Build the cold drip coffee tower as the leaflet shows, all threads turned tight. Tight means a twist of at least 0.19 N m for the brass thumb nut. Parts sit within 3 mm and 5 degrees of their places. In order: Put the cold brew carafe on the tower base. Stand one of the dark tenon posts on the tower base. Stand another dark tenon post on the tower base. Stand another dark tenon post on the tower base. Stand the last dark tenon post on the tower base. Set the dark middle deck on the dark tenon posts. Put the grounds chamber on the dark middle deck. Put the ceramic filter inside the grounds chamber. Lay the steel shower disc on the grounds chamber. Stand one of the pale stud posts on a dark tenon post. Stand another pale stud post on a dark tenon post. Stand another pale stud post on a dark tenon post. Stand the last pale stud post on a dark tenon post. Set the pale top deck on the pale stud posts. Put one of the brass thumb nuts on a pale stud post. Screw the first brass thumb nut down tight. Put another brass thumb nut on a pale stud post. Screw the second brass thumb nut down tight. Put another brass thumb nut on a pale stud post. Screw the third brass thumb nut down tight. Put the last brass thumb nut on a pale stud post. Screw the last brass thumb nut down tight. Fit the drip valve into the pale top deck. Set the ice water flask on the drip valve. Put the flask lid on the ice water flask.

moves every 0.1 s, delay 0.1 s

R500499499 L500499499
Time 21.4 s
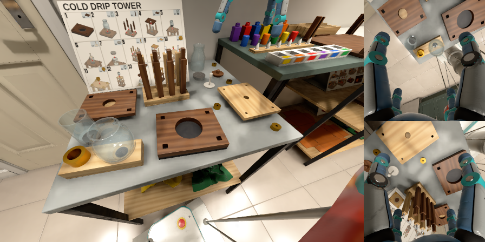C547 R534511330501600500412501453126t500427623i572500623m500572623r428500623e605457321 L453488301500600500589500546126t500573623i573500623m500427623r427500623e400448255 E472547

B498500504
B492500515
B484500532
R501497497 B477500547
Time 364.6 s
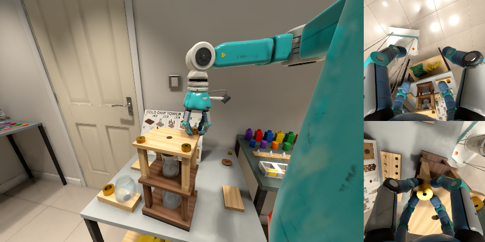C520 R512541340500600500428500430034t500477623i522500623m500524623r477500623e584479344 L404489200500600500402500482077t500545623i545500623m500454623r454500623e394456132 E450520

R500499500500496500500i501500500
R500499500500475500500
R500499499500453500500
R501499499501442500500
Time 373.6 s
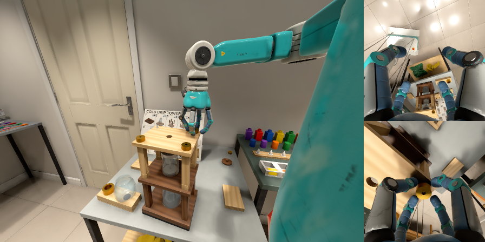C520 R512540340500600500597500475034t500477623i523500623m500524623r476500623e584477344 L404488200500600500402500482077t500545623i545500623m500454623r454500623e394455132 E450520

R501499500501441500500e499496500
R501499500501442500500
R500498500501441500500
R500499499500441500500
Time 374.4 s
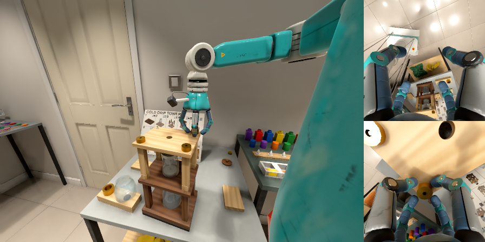C520 R512541340500600500507500600034t500477623i523500623m500524623r476500623e583476344 L404488200500600500402500482077t500545623i545500623m500454623r454500623e394456132 E450520

R500499500501442500500
R500499500501442500500
R500499500500441500500
R501498499500441500500
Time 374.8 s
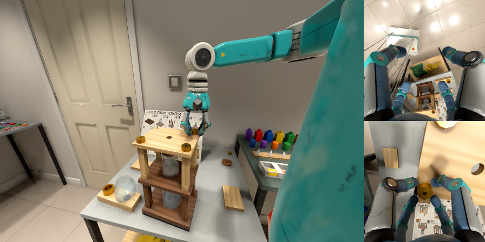C520 R512541340500600500429499570034t500477623i523500623m500524623r476500623e583476344 L404488200500600500402500482077t500545623i545500623m500454623r454500623e394456132 E450520

R501498499501445500500
R501499499501465500500
R500499500500487500500
R500499500
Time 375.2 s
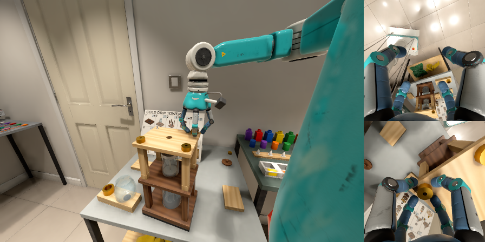C520 R512541340499600500401499514034t500477623i523500623m500524623r476500623e583476344 L404488200500600500402500482077t500545623i545500623m500454623r454500623e394456132 E450520

hold
Rt500503500i496500500m500496500r505500499
Rt500504500m500495500r506500499
Ri496500500m500495500r506500500
Rt500504500i495500500m500495500r505500500
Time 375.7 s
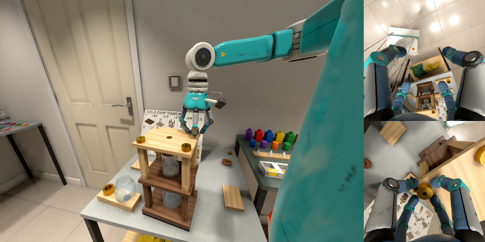C520 R512541340499600500401499514029t500479623i521500623m500521623r479500623e583476344 L404488200500600500402500482077t500545623i545500623m500454623r454500623e394456132 E450520

Rt500504500m500495500r504500500
Rt500504500i495500500m500499500r505500500
Rt500501500i499500499m500498499r501500499
Rt500512494i481500490m500480489r519500489
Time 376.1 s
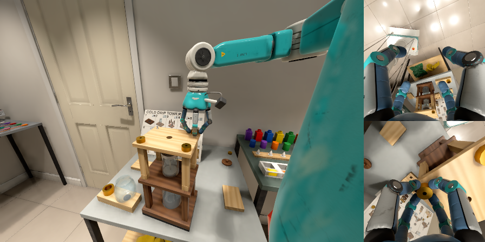C520 R512541340499600500401499514023t500483623i518500624m500519624r482500624e583476344 L404488200500600500402500482077t500545623i545500623m500454623r454500623e394456132 E450520

Rt500523485i466500475m500464474r534500474
Rt500530476i458500461m500457460r542500461
R501499499500504500500i459500462m500459461
R501498499500524500500m500459462r540500463e498497500
R501498500500545500500t500528478i460500463
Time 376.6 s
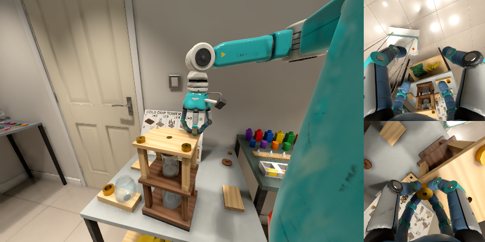C520 R512541340499600500401500516018t500485622i516500622m500516622r485500622e583476344 L404488200500600500402500482077t500545623i545500623m500454623r454500623e394456132 E450520

R500498500500556500500
R500498499499559500500
R501498499499560500500
R501498500499559500500
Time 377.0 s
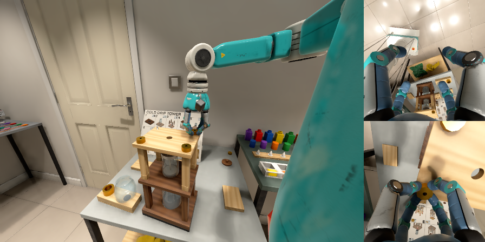C520 R512542340500600500439500579018t500485621i516500622m500516622r485500622e583476344 L404489200500600500402500482077t500545623i545500623m500454623r454500623e394456132 E450520

R501498500499559500500
R501498500499559500500
R501498499500559500500
R501498499500559500500
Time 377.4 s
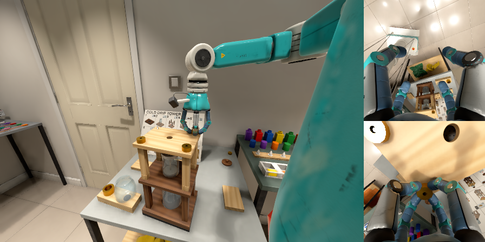C520 R512542340500600500522500598018t500485621i516500622m500516622r485500622e583477344 L404489200500600500402500482077t500545623i545500623m500454623r454500623e394456132 E450520

R501498499499559500500
R501498500499559500500e499498501
R501498500499559500500
R501498499499559501500
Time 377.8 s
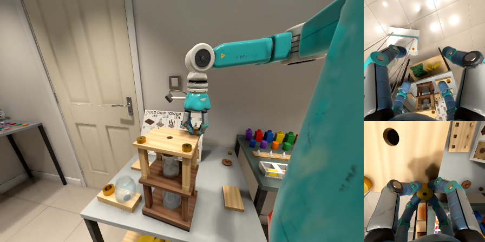C520 R512542340500600500589500546018t500485621i516500622m500516622r485500622e583477344 L404489200500600500402500482077t500545623i545500623m500454623r454500623e394456132 E450520

R501498499500559501500
R501498500500558500500
R500498500499559500500
R500498499499559500500
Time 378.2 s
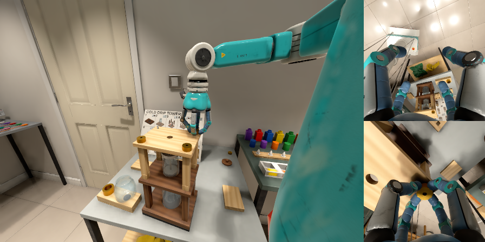C520 R512541340500600500593500462018t500485621i516500622m500516622r484500622e583477344 L404488200500600500402500482077t500545623i545500623m500454623r454500623e394456132 E450520

R501498499499559500500
R501498499500558500500
R501498499500559500500
R501498499500559501500
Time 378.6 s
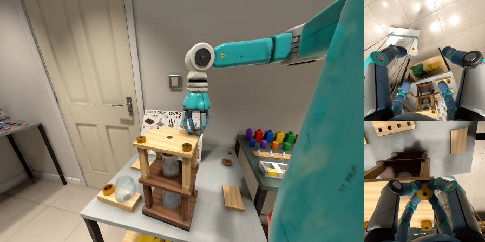C520 R512541340500600500531500405018t500485621i516500622m500516622r484500622e583478344 L404488200500600500402500482077t500545623i545500623m500454623r454500623e394456132 E450520

R501498500499559501500
R501498500499555500500
R500498499500535500500
R500498499500513500500
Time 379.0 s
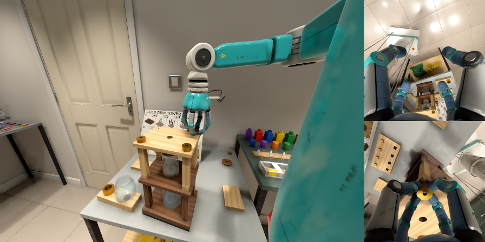C520 R512541340500600500449500414018t500485621i516500622m500516622r484500622e584479344 L404488200500600500402500482077t500545623i545500623m500454623r454500623e394456132 E450520

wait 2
Rt500516491i475501485m500475485r524501485
Rt500499500i499500500m500499500r501500500
Rt500499500i501500500m500501500r499500500
Rt500498500i502500500m500502500r498500500
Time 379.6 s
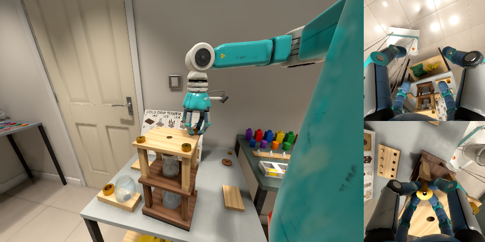C520 R512541340500600500439500421020t500484622i517500623m500517623r484500623e584480344 L404488200500600500402500482077t500545623i545500623m500454623r454500623e394456132 E450520

Rt500497499i503500499m500503499r497500499
Rm500503499
Rt500498500i503500500
Ri502500500
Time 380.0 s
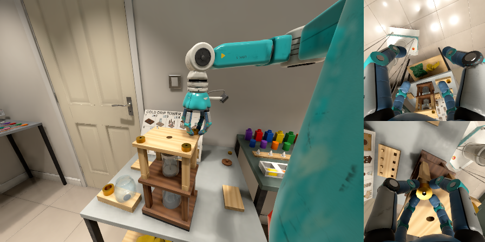C520 R512541340500600500439500421027t500480621i520500622m500521622r480500622e584480344 L404488200500600500402500482077t500545623i545500623m500454623r454500623e394456132 E450520

R501499500500487500500t500499501i502500501m500502501r498500501e500497500
R501499500501464500500t500498501i502500501m500502501r497500501
R500499500501448500500
R500499499501442500500
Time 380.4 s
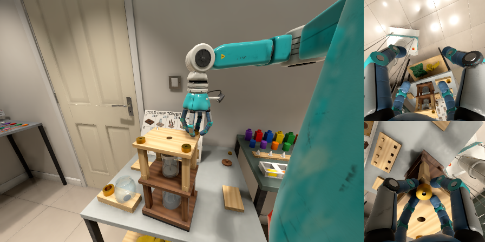C520 R512542340500600500470500405031t500478622i522500623m500523623r478500623e584479344 L404489200500600500402500482077t500545623i545500623m500454623r454500623e394456132 E450520

R500499500501441500500t500498500i501500500m500501500
R501499500501441500500
R501498499500442500500
R500498499500441500500
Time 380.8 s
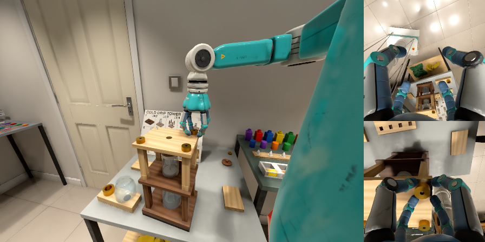C520 R512542340500600500553500415033t500476623i524500623m500523623r477500623e584479344 L404489200500600500402500482077t500545623i545500623m500454623r454500623e394456132 E450520

R500499500501441500500
R500500500501441500500t500500501
R501499500501441500500
R501499499501441500500
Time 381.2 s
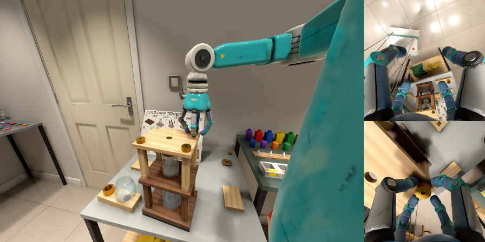C520 R512542340500600500599500486034t500476623i524500623m500524623r477500623e583478344 L404489200500600500402500482077t500545623i545500623m500454623r454500623e394456132 E450520

R501498499501441500500
R500499500500442500500e500495501
R500499500500441500500
R500498500501441500500
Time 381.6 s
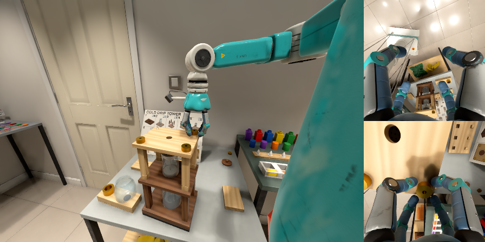C520 R512542340500600500575500566034t500476624i524500623m500523623r477500623e583477344 L404489200500600500402500482077t500545623i545500623m500454623r454500623e394456132 E450520

R501498500501441500500
R501499500501442500500
R500499499501442500500
R500499499501441500500
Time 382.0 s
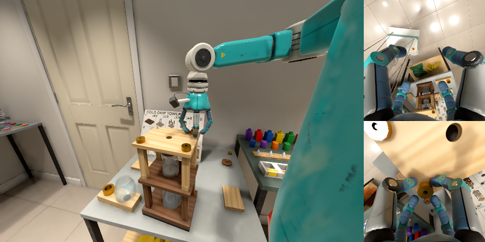C520 R512542340500600500497500600034t500476624i524500623m500523623r477500623e583476344 L404489200500600500402500482077t500545623i545500623m500454623r454500623e394456132 E450520

R501499500500441500500
R501499500500441499500
R501499500501441500500
R500499499501442500500
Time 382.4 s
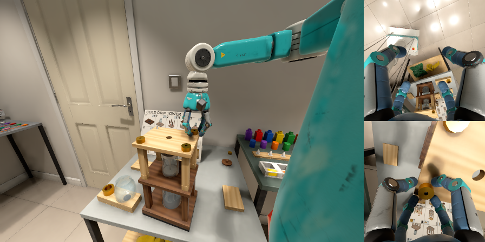C520 R512542340500600500422500562034t500476624i524500623m500523623r477500623e583476344 L404489200500600500402500482077t500545623i545500623m500454623r454500623e394456132 E450520

R501499499501454500500
R500499499500477500500
hold
hold
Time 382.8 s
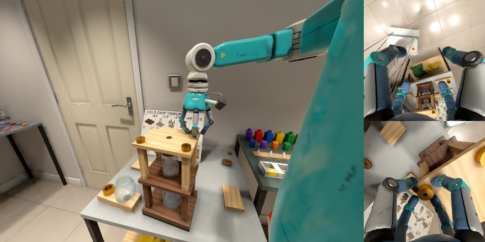C520 R512542340500600500401500514034t500476624i524500623m500523623r477500623e583476344 L404489200500600500402500482077t500545623i545500623m500454623r454500623e394456132 E450520

hold
Rt500506500i495500500m500495500r505500500
hold
Rt500506500i495500500m500495500
Rt500506500i494500500m500495500r505500500
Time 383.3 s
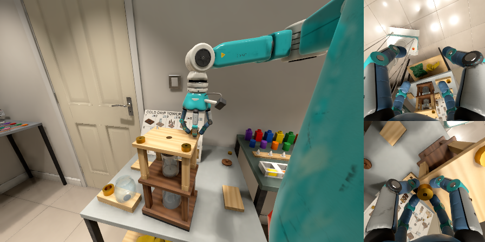C520 R512542340500600500401500514026t500481624i520500623m500520623r480500623e583476344 L404489200500600500402500482077t500545623i545500623m500454623r454500623e394456132 E450520

Rt500506500i495500500m500500499r505500500
Rt500502500i494500500m500501500r500500499
R501499500t500508496i489500495m500488495r511500495
Rt500520486i472500481m500469481r529500481
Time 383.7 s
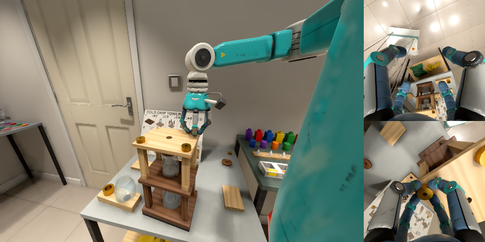C520 R512541340500600500401500515023t500484624i517500624m500521623r481500624e583476344 L404489200500600500402500482077t500545623i545500623m500454623r454500623e394456132 E450520

Rt500529477i462500466m500459467r540500467
Rt500524484i468500476m500466476r533500476
R501498500500513500500t500523485
R500498500500536500500
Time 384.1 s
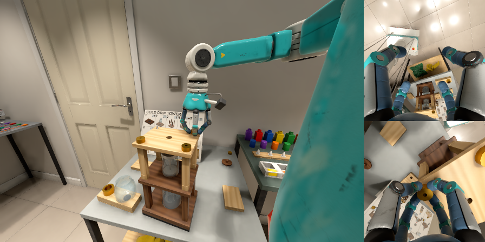C520 R512542340500600500401500517018t500486622i515500623m500518623r483500622e583476344 L404489200500600500402500482077t500545623i545500623m500454623r454500623e394456132 E450520

R500498500500553500500
R501498499499558500500e500498499
R501498499499559500500
R501498500500559500500
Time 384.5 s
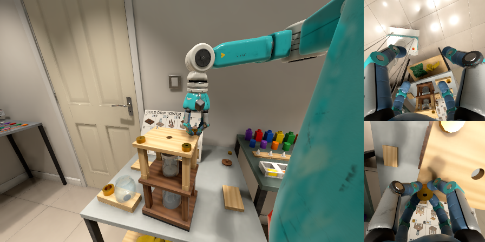C520 R512542340500600500440500580019t500486623i515500623m500518623r483500622e583476344 L404489200500600500402500482077t500545623i545500623m500454623r454500623e394456132 E450520

R501498500500559500500t500524484i467501474m500464474r534501474
R501498500499559500500t500525482i465501472m500463472r536501472
R501498500499559500500r536501472
R501498500499559500500t500528479i463501467m499460467r539501467
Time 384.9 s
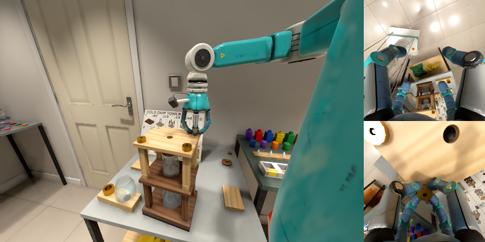C520 R512542340500600500522500597018t500486623i515500623m500518623r483500622e583477344 L404489200500600500402500482077t500545623i545500623m500454623r454500623e394456132 E450520

R501498499500559501500t500530476i460501462m500458462r541501462
R501498499500559500500i460501462r541501462
R501498499499558500500i460501462r541501462
R501498499499559501500i460501462r541501462e500497500
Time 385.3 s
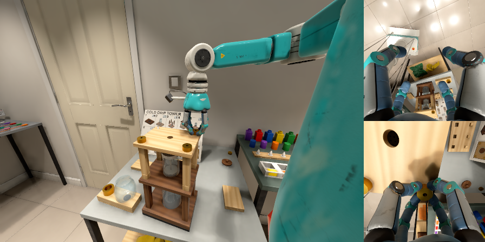C520 R512542340500600500589500546018t500486622i515500623m500518622r483500622e583478344 L404489200500600500402500482077t500545623i545500623m500454623r454500623e394456132 E450520

R501498500499559500500
R501498499499559500500
R501498499500559500500
R501498499500559500500
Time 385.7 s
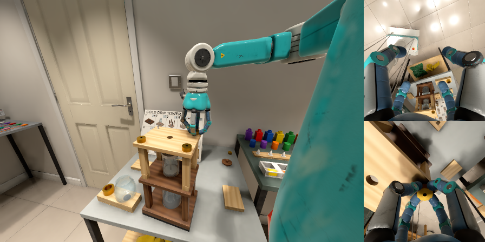C520 R512542340500600500592500461018t500486622i515500622m500518622r483500622e583477344 L404488200500600500402500482077t500545623i545500623m500454623r454500623e394456132 E450520

R501498499499559501500
R501499499499559501500
R500499499499559500500
R500499499499559500500
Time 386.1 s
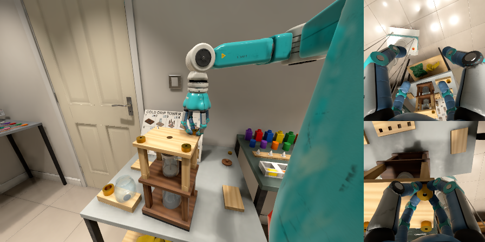C520 R512542340500600500530500405018t500486622i515500622m500518622r483500622e584478344 L404488200500600500402500482077t500545623i545500623m500454623r454500623e394456132 E450520

R500499499499559500500
R501499499500559500500
R500499499500547500500
R500498499500523500500
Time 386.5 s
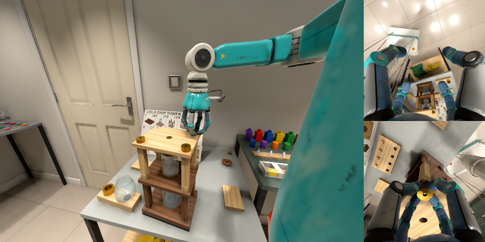C520 R512542340500600500448500415018t500486622i515500622m500518622r483500622e583479344 L404488200500600500402500482077t500545623i545500623m500454623r454500623e394456132 E450520

hold
Ri461501462m499458463r541501462
R500499500500500501500i461501462m499458463r541501462
Ri461501462m499458463r541501462
Ri461501462m499458463r541501462
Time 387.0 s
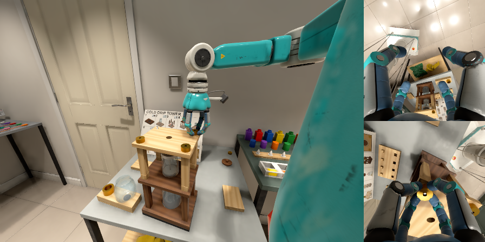C520 R512542340500600500439500421018t500486622i515500622m500518622r483500622e584480344 L404488200500600500402500482077t500545623i545500623m500454623r454500623e394456132 E450520

Rt500524484i467501474m499465475r534501474
Rt500509496i487501494m499486494r514501494
Rt500499500i501500500m500501500r499500500
Rt500498500i502500500m500502500r498500500
Rt500497499i503500499m500503499r497500499
Rt500497499i503500499m500503499r497500499
Rt500493500i506500500m500506500r495500500
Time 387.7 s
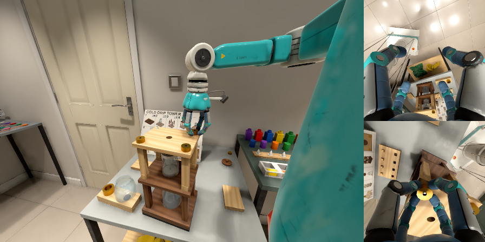C520 R512542340500600500439500421024t500483623i518500623m500520623r480500623e584479344 L404488200500600500402500482077t500545623i545500623m500454623r454500623e394456132 E450520

Rt500492501i506500501m500503501
Rt500495501i504500501r498500501
hold
R501499500500496500500t500501500
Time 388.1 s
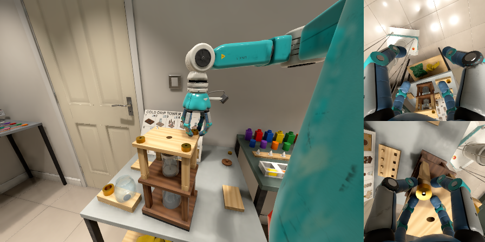C520 R512542340499600500439500421034t500476623i523500623m500524623r476500623e584480344 L404488200500600500402500482077t500545623i545500623m500454623r454500623e394456132 E450520

R501499500500476500500t500501500
R501499499501454500500
R501499499501444500500
R500499500501441499500e499497501
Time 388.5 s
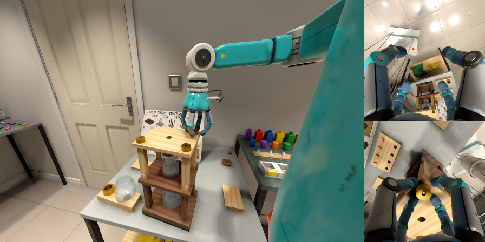C520 R512542340499600500469500405034t500476623i523500623m500524623r477500623e584479344 L404488200500600500402500482077t500545623i545500623m500454623r454500623e394456132 E450520

R500499500501441499500
R500500500501442500500
R501500499501442500500
R502499500501441500500
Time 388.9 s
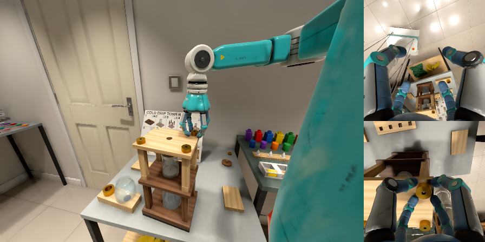C520 R512542340500600500552500415033t500476623i523500623m500523623r477500623e583479344 L404489200500600500402500482077t500545623i545500623m500454623r454500623e394456132 E450520

R501500500500441500500
R501500500500441500500
R501500499501441500500r499500500
R501499499501441500500
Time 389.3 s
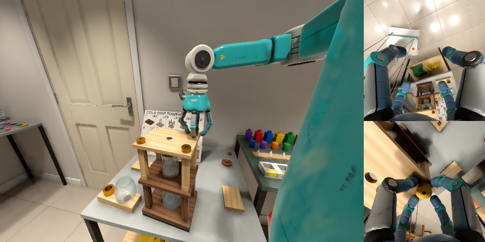C520 R512542340500600500599500486034t500476623i523500623m500524623r477500623e583478344 L404489200500600500402500482077t500545623i545500623m500454623r454500623e394456132 E450520

R501499500501441500500
R500500500501441500500
R499500499501441500500r498500501
R499500497500440500500r499500500
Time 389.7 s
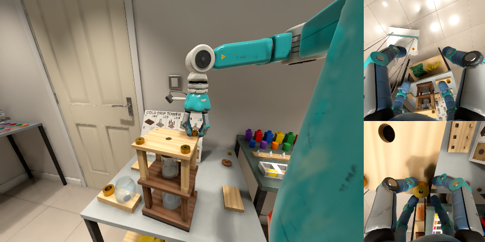C520 R512542341500600501575500566035t500475623i526500624m500524623r477500623e583478344 L404489200500600500402500482077t500545623i545500623m500454623r454500623e393456132 E450520

R500501498500440500500
R501500499501441500500i499500500r501500500
R501500500501441500500
R501500500501441499500
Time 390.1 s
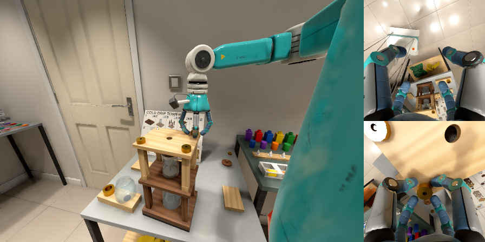C520 R512542340499600500498500600033t500477623i524500623m500524623r476500623e583477344 L404489200500600500402500482077t500545623i545500623m500454623r454500623e394456132 E450520

R501500500501441499500
R501500499501441500500
R501501498500441500500m500497499e499496500 Le501500500
R501502497500444499500m500496499
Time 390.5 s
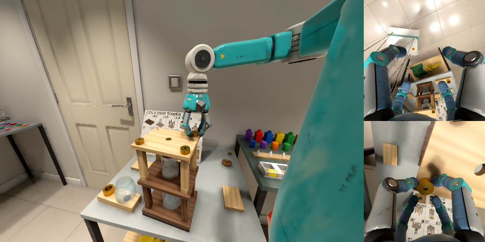C520 R512542341499600501422499563036t500477623i527500623m500526624r476500623e583477344 L404489200500600500402500482077t500545623i545500623m500454623r454500623e394456132 E450520

R502504495500464499500i491500499m500499499
R503505495500485499500i487500499
R502504495i489500499m500502501
Rt500505498i493500498m500499500r502500499
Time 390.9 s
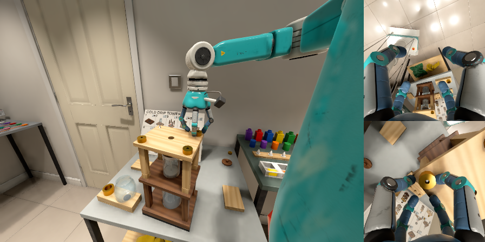C520 R512541341499600500401499515036t500472624i530500624m500522622r477500623e583474344 L404488200500600500402500482077t500545623i545500623m500454623r454500623e394455132 E450520

Rt500510497i489500497m500493498r509500497
Rt500520491i475500489m500479489r523500488
Rt500531483i461500477m500466477r534500477
Rt500537476i454500466m500465470r535500470
